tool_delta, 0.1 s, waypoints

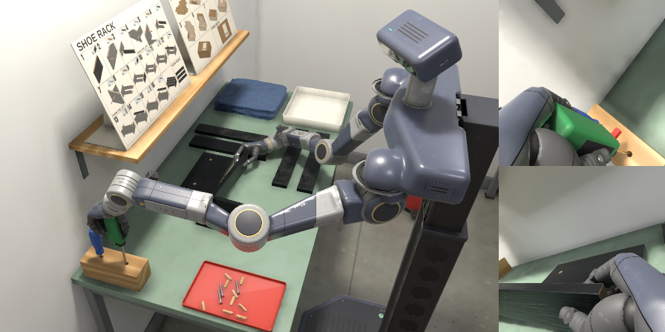R -25 1055 1347, -38 37 -84, -92 -21 33, 7, tips 28 37 122, 19 60 124, 8 58 126, -12 55 121, -26 55 109. L -360 874 827, 2 100 -5, 79 -4 -61, 31, tips 31 -27 123, 16 -75 125, 3 -71 124, -13 -67 121, -28 -69 109. Base. Camera 1093, 0 62 79, 100 0 0

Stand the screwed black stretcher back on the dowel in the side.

R497499501501500502493t495542473i501476488m497483492r500493497l497501501 L500500515500500500485t490457478i504531490m501514495r500499500l500500500 B500500500
